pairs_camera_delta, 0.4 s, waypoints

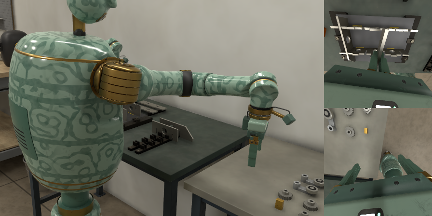R 281 139 1058, -3 95 32, -38 29 -88, 110. L -247 -103 1799, -2 95 32, 59 27 -76, 6. Base. Camera 650, 3 -95 -32

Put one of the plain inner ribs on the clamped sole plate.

R: position x=+0 y=+0 z=+0 | L: position x=-22 y=+3 z=+55 rotation rx=+0.9 ry=-10.3 rz=-3.1 grip=-6 | base forward=+0 left=+0 turn_left=+0.0
